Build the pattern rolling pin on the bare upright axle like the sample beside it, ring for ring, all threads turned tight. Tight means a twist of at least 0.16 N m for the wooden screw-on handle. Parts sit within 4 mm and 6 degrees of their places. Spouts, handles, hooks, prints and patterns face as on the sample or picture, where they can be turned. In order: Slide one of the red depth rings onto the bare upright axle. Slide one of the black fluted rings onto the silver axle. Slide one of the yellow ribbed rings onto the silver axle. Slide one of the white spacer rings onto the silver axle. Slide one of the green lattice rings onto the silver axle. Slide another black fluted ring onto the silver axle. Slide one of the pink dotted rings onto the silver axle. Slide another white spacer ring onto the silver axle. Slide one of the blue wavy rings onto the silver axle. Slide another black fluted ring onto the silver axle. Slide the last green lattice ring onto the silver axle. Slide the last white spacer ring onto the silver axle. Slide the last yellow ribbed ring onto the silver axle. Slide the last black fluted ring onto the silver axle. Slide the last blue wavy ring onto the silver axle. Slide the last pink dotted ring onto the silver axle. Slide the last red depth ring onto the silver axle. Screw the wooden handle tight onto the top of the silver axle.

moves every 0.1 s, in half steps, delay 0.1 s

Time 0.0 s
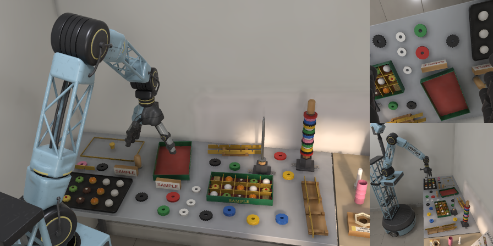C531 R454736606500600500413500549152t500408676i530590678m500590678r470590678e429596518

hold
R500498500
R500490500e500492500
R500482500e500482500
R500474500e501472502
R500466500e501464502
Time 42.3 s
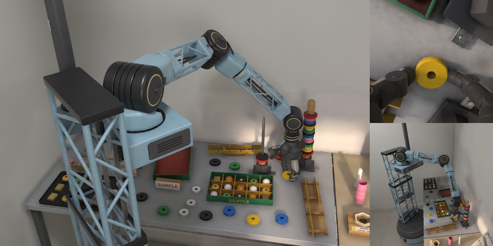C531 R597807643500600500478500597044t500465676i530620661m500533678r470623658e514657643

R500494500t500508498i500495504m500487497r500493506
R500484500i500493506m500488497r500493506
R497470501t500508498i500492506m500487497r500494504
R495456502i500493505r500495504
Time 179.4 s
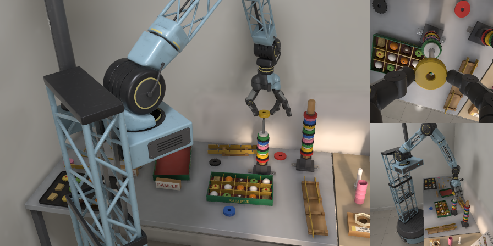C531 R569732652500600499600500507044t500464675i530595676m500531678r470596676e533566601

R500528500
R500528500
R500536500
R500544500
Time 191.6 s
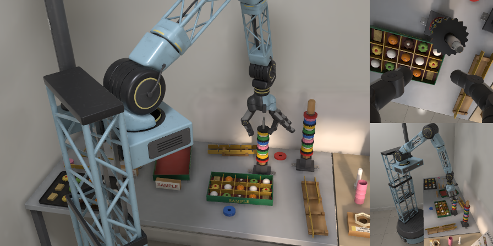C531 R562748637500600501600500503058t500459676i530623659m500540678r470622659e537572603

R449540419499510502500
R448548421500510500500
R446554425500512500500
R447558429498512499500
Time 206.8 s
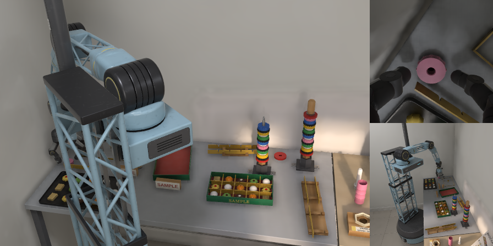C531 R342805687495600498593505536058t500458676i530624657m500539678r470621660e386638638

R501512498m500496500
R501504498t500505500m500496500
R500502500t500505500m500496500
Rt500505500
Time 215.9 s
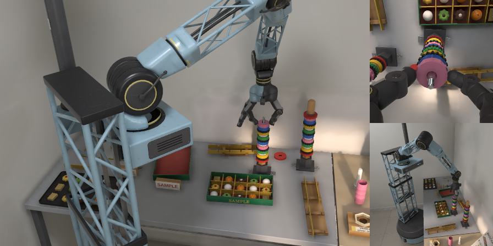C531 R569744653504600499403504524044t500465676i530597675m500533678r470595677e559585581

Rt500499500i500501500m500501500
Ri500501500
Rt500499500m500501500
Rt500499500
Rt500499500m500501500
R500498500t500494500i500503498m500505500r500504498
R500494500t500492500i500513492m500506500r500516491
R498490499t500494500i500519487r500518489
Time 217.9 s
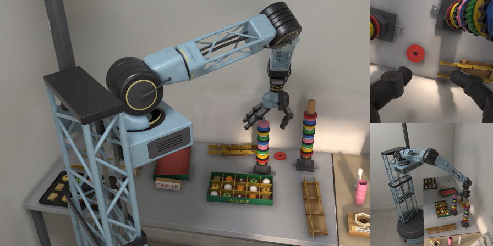C531 R585766676497600499400497498053t500460675i530624657m500536678r470623658e566619590

R536594523501476503500t500504500i500497503m500494500r500497503
R532586517501480503500t500501500i500501500m500500501r500499500
R527572513502486501500m500501500
R518552508503492499500
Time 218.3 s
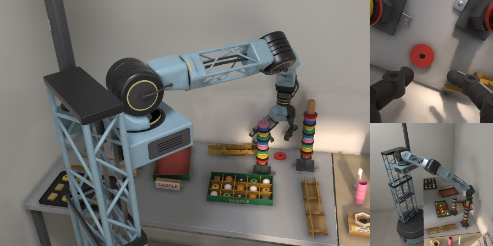C531 R592784680493600498402493483048t500462675i530624658m500533678r470622659e566644594

R511532505501496498500m500502500
R507514503501498498500r500501500
R502504501
hold
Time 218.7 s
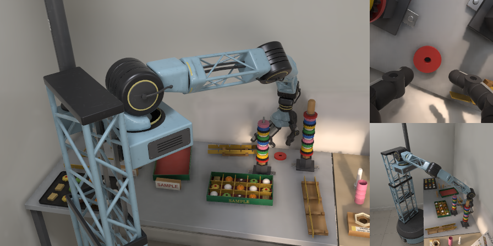C531 R594792681493600498403493478051t500462675i530624658m500536678r470625656e563654597

hold
R500508500t500501500m500498500
R500518500m500499500
R499536502500500496500t500503500i500500499m500495499r500499501
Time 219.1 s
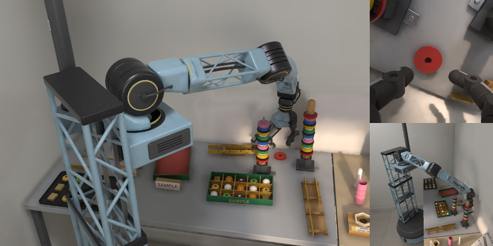C531 R594793681493600498403493478050t500462675i530624658m500536678r470625657e563654597

R498548504t500501500i500501499m500499500r500500499
R497548503502498496500t500503500m500497500
R502540501i500503498m500496500r500500499
R501528498t500501500i500503497m500499500r500503497e494532499
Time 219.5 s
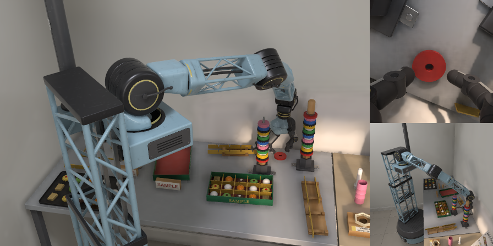C531 R594802682496600499403496478046t500464675i530622660m500533678r470621660e560661599

R498518499t500503500m500497500e496524498
R500508500t500504500m500496500e498510504
hold
Rt500504500m500496500
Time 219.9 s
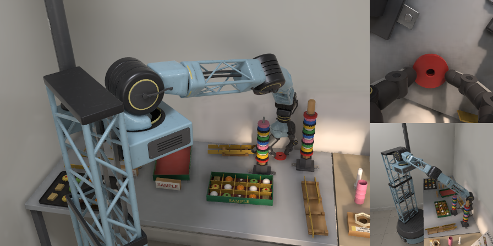C531 R595806682496600499403496478039t500467675i530624657m500529678r470620661e559665599

Rt500504500m500500501
R500502500t500504500
Rt500505500
Rm500500499
Rt500505500
Rt500505500
Rt500505500m500499500
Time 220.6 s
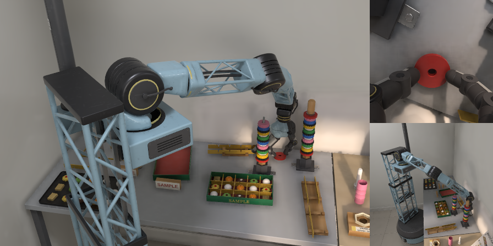C531 R595805682497600499403496478036t500472676i530624657m500531678r470620661e559665599

Rt500505500m500499500
Rt500505500m500499500
Rt500505500
R498502499t500505500
R496494498t500501500m500497499
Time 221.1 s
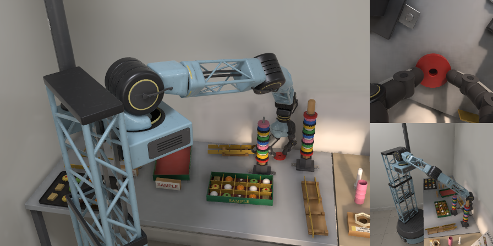C531 R595805682497600499403497478032t500477676i530624657m500532678r470620661e559665599

R493484497t500503499i500497503m500492498r500502498
R491466496499502502500t500506497i500493506m500487496r500498501
R488454492499504502500t500507497i500493506m500486496r500494505
R490458493500504500500i500492506r500493505
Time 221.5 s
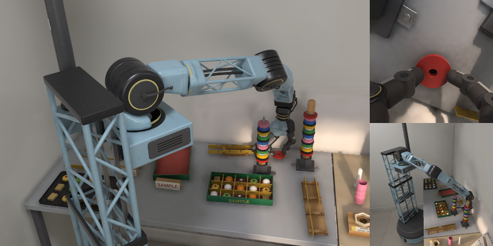C531 R593802681496600499403496478031t500477676i530622659m500532678r470618663e561660598

R494470495500504500500i500492506m500487497r500495504
R496486498i500492506r500496503
Ri500492505r500495504
Ri500492505r500497502
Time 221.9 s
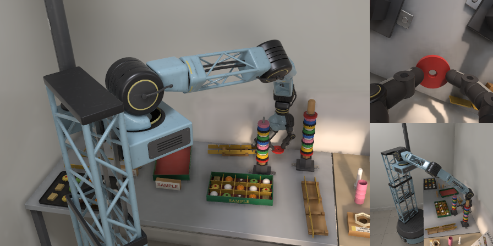C531 R592795680497600499402497481031t500477676i530613667m500531678r470611668e563652597

Ri500492505
R498498499i500492505r500499500
R496488498500502500500
R495476497500504500500i500496502r500497501
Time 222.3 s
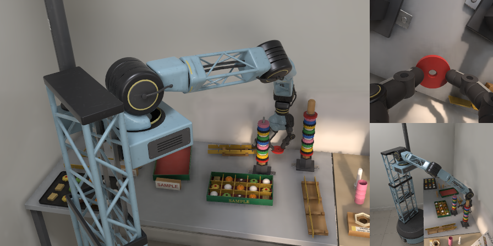C531 R592795680496600499402496481031t500477676i530603673m500531678r470607671e563652597

R489456495500508500500r500495503
R484436491499514502500r500493504e514438484
R482418487499520502500i500498501r500494503e517420477
R481408485500524500500e512406475
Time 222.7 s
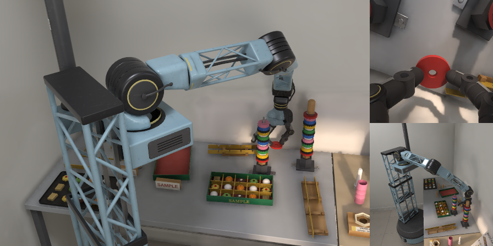C531 R589786679496600499401496487031t500477676i530599675m500531678r470602673e565643595

R479402484500526500500e507402475
R479402484499528502500r500497501
R480402482499530502500
R481402480499530502500
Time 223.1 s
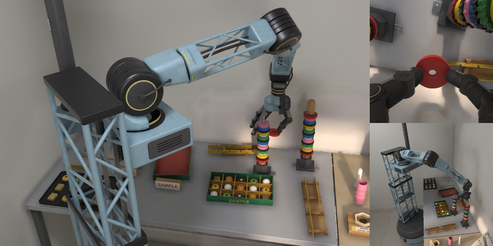C531 R585766676497600500400497507031t500477676i530598676m500531678r470598675e567621589

R480402476499530502500
R481404474499528502500
R479406468499526502500e488414459
R477412463499524502500
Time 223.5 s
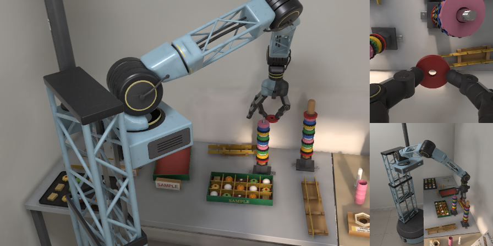C531 R581745671497600501404497529031t500477676i530597676m500531678r470596676e564600584

R475426458499518502500
R473446459499514502500
R478468466499508502500
R486484478499504502500
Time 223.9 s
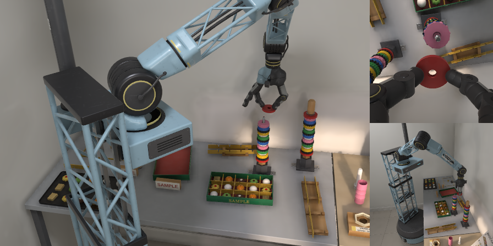C531 R575729662497600502409497542031t500477676i530597676m500531678r470596676e560583575

R493494490
hold
hold
hold
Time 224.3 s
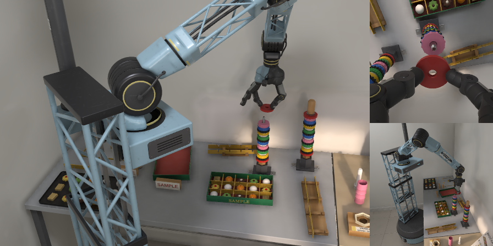C531 R573726659497600502410496544031t500477676i530597676m500531678r470596676e559579573

R494504489
R486508478
R480514471498500495500
R479518468497500492500
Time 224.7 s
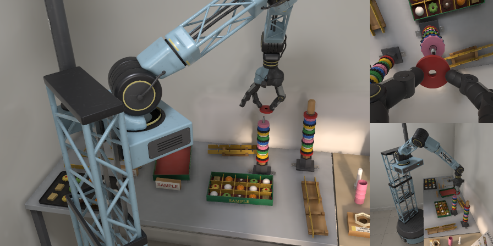C531 R572728657497600502410496544031t500477676i530597676m500531678r470596676e559579573

R485522480
R493526492
R500528496
R501528498
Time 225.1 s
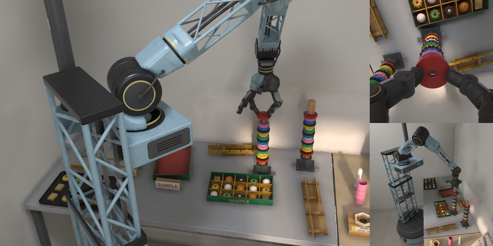C531 R569732652500600500410500544031t500477676i530597676m500531678r470596676e557577575

R500524500
R500520500
R500512500
hold
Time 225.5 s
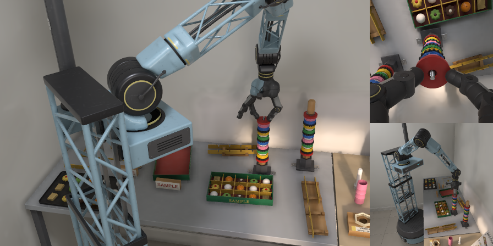C531 R569738652500600500410500544031t500477676i530597676m500531678r470596676e558581577

hold
hold
R498498499r500499500
R497498501t500502499i500507496m500492498r500507497
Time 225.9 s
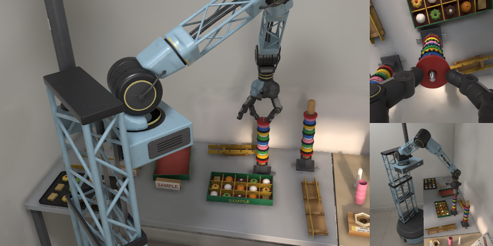C531 R569738652500600500410500544031t500477676i530597676m500531678r470596676e558581578

R497496501t500492500i500519488m500500499r500517491
R496496500t500494500i500520487m500496500r500526484
R491494491t500491500i500516489m500501500r500521485
R482492483t500492500i500512490m500504501e494482489
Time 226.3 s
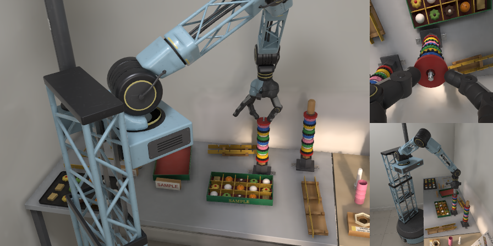C531 R568738652500600500410500544034t500472676i530615665m500529678r470616665e558580578

R460490473i500508493r500505495e485472493
R435490470r500503497e474462504
R412498477r500503497e465462524
R397508486r500503497e458468543
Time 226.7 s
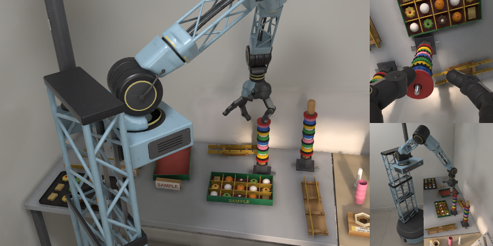C531 R557736647500600501410500544045t500465676i530624657m500533678r470619662e555574577

R392516495r500506495e454476558
R393518504r500507494e449484567
R395522509e447492572
R396526512e443498577
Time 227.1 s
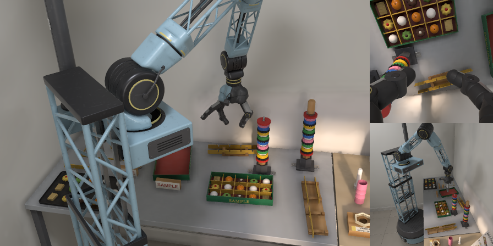C531 R534739646501600501410500544045t500464676i530624657m500533678r470623659e544568589

R394528515e438502582
R395528518e433506584
R396530520e427510583
R398532521e420514582
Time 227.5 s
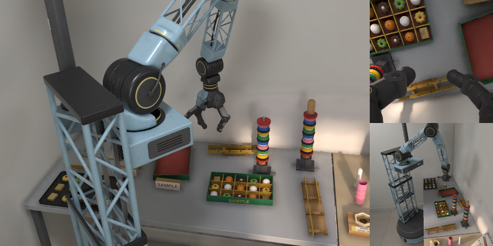C531 R511746649500600500410500544045t500464676i530624657m500533678r470625657e530569607

R400532522e418518579
R399532524
R398534526
R400534527
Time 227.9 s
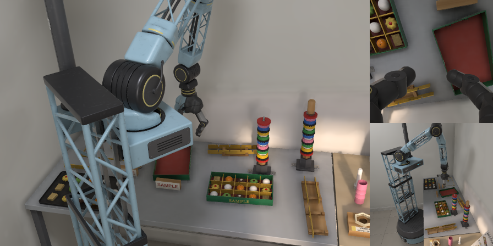C531 R489753654500600500410500544045t500464676i530624657m500533678r470625657e512572625

R402536527
R402538526
R403538528e428540546
R405540529e434544542
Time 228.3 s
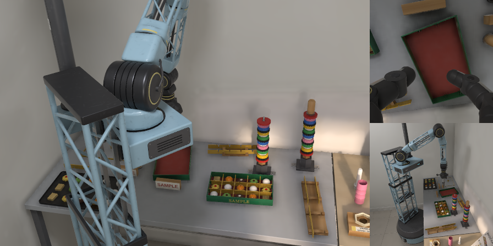C531 R470760660500600500410500544045t500464676i530624657m500533678r470625657e492579639

R407542530e433546540
R404542531e432548537
R404546531e436552534
R410546529e439554532
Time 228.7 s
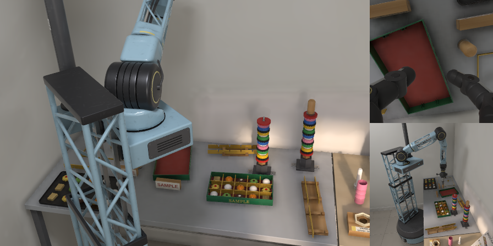C531 R446771667501600500410501544045t500464676i530624657m500533678r470625657e478590647

R418546526e444554527
R430542523e451548521
R451532515e463534514
R472520509e479522508
